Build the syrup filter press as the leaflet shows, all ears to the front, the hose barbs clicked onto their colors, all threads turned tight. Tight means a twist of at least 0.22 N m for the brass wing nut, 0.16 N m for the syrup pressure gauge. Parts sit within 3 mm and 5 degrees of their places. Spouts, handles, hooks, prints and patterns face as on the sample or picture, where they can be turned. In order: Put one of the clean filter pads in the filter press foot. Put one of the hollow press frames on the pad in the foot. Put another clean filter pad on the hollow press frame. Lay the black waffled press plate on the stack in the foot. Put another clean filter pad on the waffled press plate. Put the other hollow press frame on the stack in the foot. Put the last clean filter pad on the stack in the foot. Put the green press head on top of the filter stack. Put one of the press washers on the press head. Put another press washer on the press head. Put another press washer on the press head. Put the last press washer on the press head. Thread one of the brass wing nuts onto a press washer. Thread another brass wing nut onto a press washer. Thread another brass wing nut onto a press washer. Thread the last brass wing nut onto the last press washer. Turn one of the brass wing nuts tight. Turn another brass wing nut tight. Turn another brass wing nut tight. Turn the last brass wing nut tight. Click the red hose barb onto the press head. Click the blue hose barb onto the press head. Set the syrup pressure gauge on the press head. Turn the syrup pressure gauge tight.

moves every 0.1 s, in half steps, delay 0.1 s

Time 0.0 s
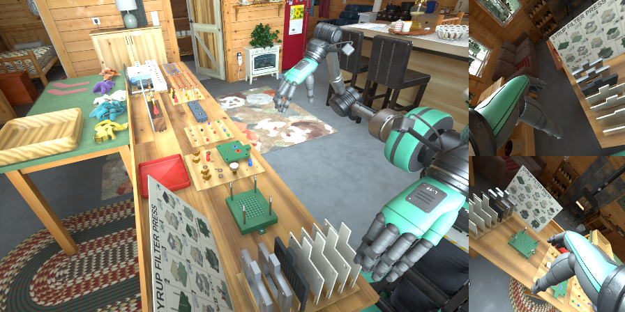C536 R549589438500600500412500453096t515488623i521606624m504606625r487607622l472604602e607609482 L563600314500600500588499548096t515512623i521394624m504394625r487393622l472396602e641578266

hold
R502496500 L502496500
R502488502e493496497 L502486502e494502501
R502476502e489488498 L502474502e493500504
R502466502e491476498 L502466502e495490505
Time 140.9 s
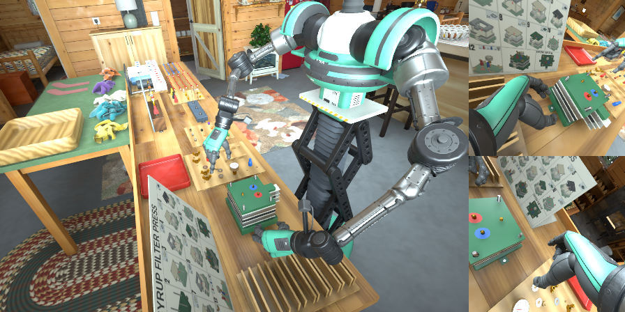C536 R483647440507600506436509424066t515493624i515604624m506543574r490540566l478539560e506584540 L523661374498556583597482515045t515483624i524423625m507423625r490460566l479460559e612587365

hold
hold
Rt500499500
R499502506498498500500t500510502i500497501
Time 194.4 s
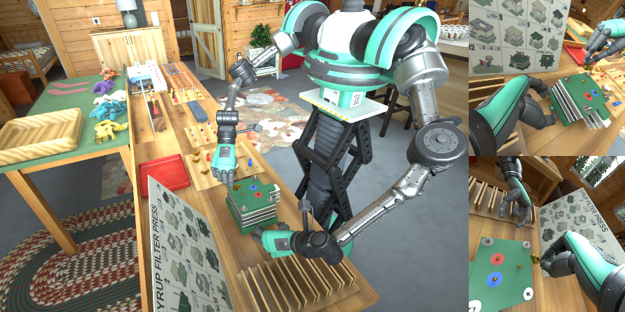C536 R495643399501600493495493400000t516539624i518552625m506545563r490543555l478542551e508584506 L523661373498556583597482515045t515483624i524423625m507423625r490460566l479460559e611587366

R522512450498468500500t504513496
R515520468500484500500
R507514486
hold
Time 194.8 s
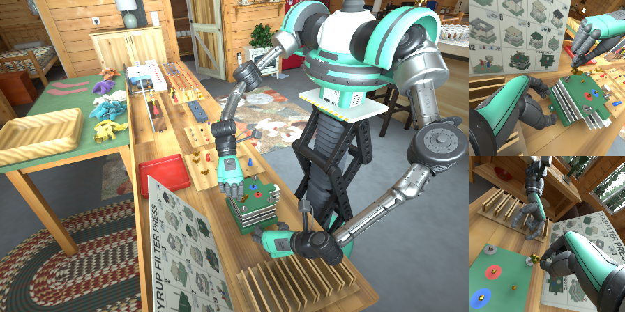C536 R499646390502600494516493401000t516539624i518552626m506545563r490543555l478542551e513584496 L523661373498556583597482515045t515483624i524423625m507423625r490460566l479460559e611587366

hold
R500500502
hold
hold
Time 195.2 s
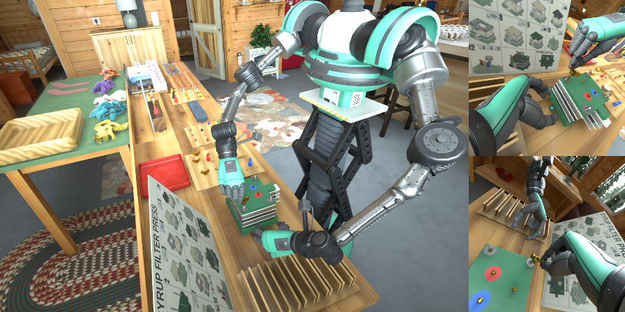C536 R499646390502600493516493401000t516539624i518552626m506545563r490543555l478542551e513584496 L523661373498556583597482515045t515483624i524423625m507423625r490460566l479460559e611587366

hold
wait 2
R500502500498500500500
R500506500498502500500
R500508500498502498500
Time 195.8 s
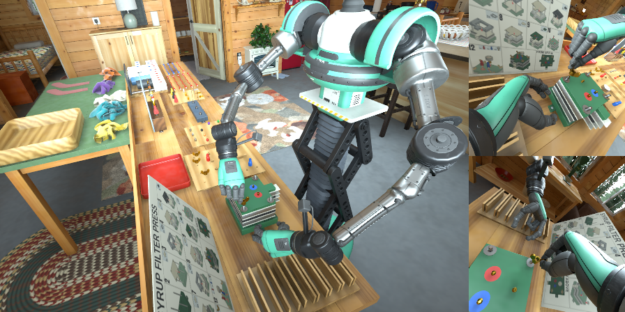C536 R499647390502600493515492401000t516539624i518552626m506545563r490543555l478542551e513585496 L523661373498556583597482515045t515483624i524423625m507423625r490460566l479460559e611587366

R500510500498502498500
R500508500
R500506500
R500508500
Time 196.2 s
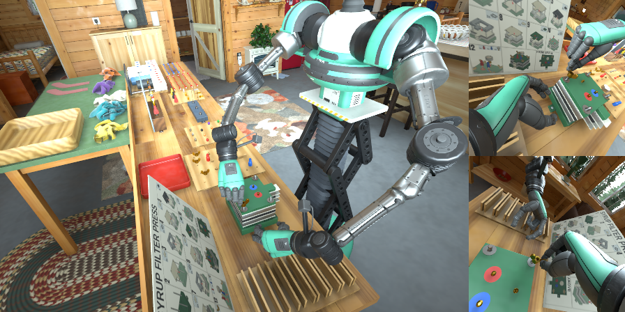C536 R499649390503600492514491401000t516539624i518552626m506545563r490543555l478542551e514586496 L523661373498556583597482515045t515483624i524423625m507423625r490460566l479460559e611587366

R500510500
R500510500
R500510500
hold
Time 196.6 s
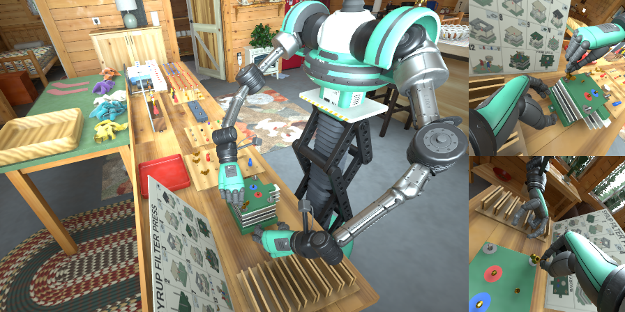C536 R499652390503600492514491401000t516539624i518552626m506545563r490543555l478542551e515587495 L523661373498556583597482515045t515483624i524423625m507423625r490460566l479460559e611587366

hold
hold
hold
hold
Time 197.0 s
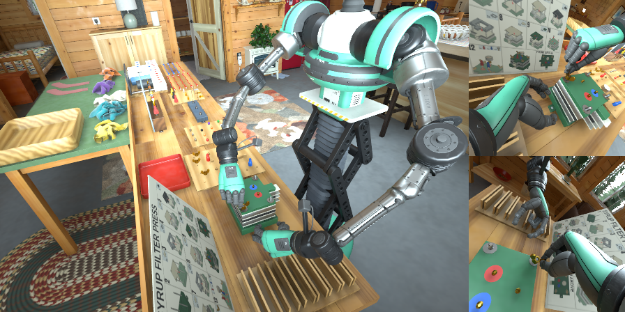C536 R499652390503600492514491401000t516539624i518552626m506545563r490543555l478542551e515587495 L523661373498556583597482515045t515483624i524423625m507423625r490460566l479460559e611587366

hold
hold
Rt502506498i500493498
Rt499500500i500499500
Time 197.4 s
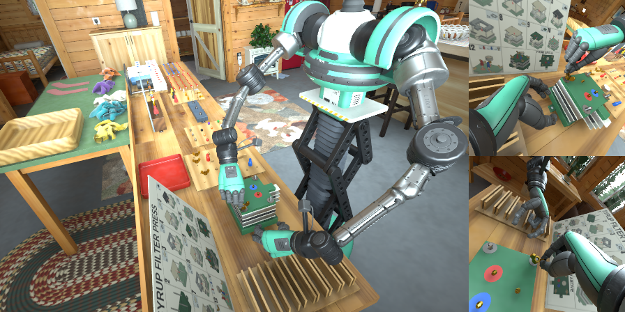C536 R499652390503600492514491401000t516539624i517553626m506545563r490543555l478542551e515587495 L523661373498556583597482515045t515483624i524423625m507423625r490460566l479460559e611587366

Rt500499500i500501500
R500500500t500499500i500501500
Rt500498500i500502500
Rt500498500i500503500
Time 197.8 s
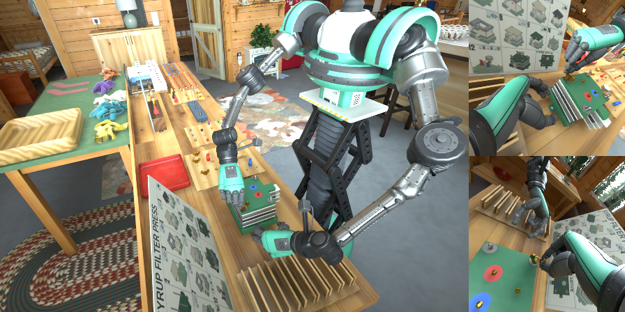C536 R499652390503600492514491401000t516536624i517554626m506545563r490543555l478542551e515587495 L523661373498556583597482515045t515483624i524423625m507423625r490460566l479460559e611587366

Rt500492499i499509499m500500503r500498504l500499503
Rt500494500m500499504
Ri498506500m500499508r500498507l501498506
Rt499499500m500500505r500500504l501499503
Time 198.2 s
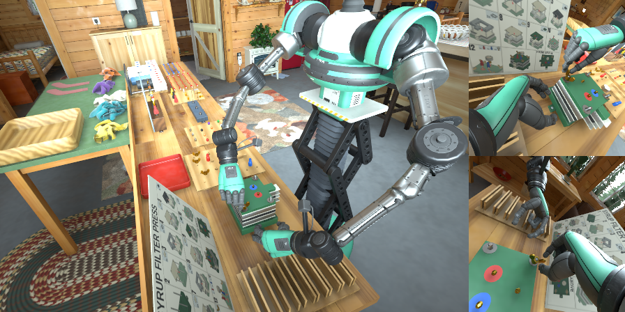C536 R499652390503600492514491401008t516530624i516563625m506544567r490541560l478540555e515587495 L523661373498556583597482515045t515483624i524423625m507423625r490460566l479460559e611587366

Rm500500502r500500504l500500503
Rm500500502l500500502
R499490504m500500502r500500502
R496474509r500500502e481486516
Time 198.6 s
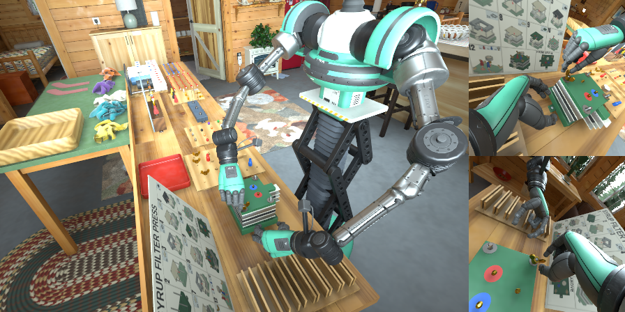C536 R499651390503600492514491401009t515530624i515564626m506544571r490541564l478540558e515587496 L523661373498556583597482515045t515483624i524423625m507423625r490460566l479460559e611587366

R484470528500498500500m500500502l501500501
R468480560502494500500m500500502r500499501
R455492586502492502500m500500502r500499501
R448498598502492502500
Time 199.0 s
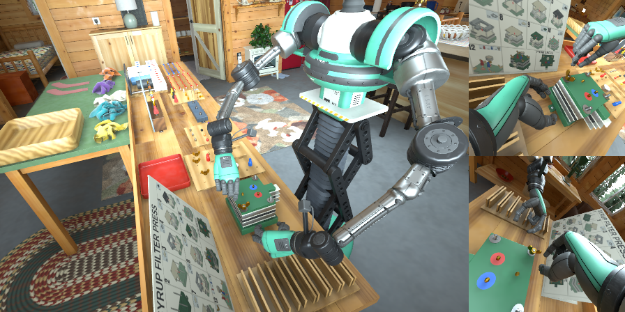C536 R493647401502600493518492402009t515530624i515564626m507544573r490540566l479540559e509585507 L523661373498556583597482515045t515483624i524423625m507423625r490460566l479460559e611587365

R447500602504492499500
R447500602504492499500l500499501e483494573
R448506599504490501500e488492566
R448516598504490501500e496496558
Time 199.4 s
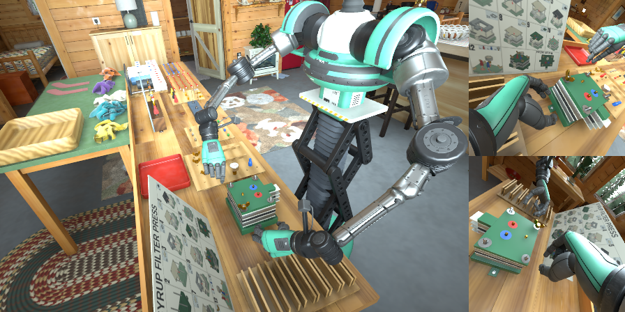C536 R481647423501600495524495403009t515530624i515564626m507544574r490540566l478539560e505584523 L523661373498556583597482515045t515483624i524423625m507423625r490460566l479460559e611587365

R448526598502492500500e501502549
R447536596502492500500e505504540
R449544593504492501500e504506530
R450544591504492501500e505506523
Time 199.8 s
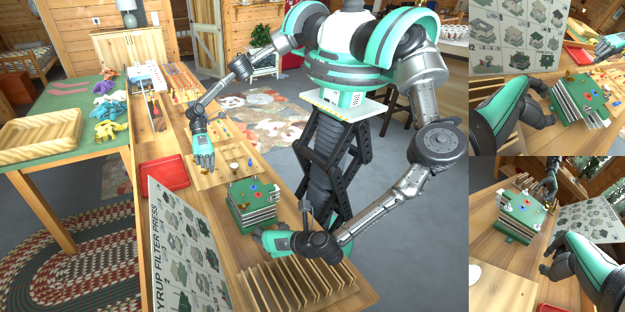C536 R469655444501600497530497405009t515530624i515564626m507544574r490540566l478539560e506585533 L523661374498556583597482515045t515483624i524423625m507423625r490460566l479460559e611587366

R452544588502492502500e505506515
R455540584502492502500
R463534572502494502500
R471526554502496502500
